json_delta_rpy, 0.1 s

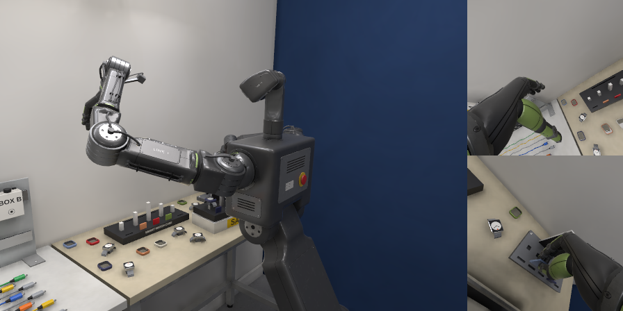R 528 -358 131, -10 -21 -97, 99 0 -10, 1, tips 15 38 124, 24 53 126, 6 54 125, -10 43 56, -22 42 51. L 498 289 462, 0 0 -100, -100 0 0, 96, tips 15 12 123, 21 -106 124, 4 -106 125, -13 -107 122, -28 -104 102. Base. Camera -532 947 657, 58 -78 -23, -80 -60 3

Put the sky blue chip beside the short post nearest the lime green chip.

{"right": {"position": {"x": -0.2, "y": 23.3, "z": 1.7}, "rotation": {"roll": 0.1, "pitch": -0.4, "yaw": -0.2}, "grip": 0.00}}
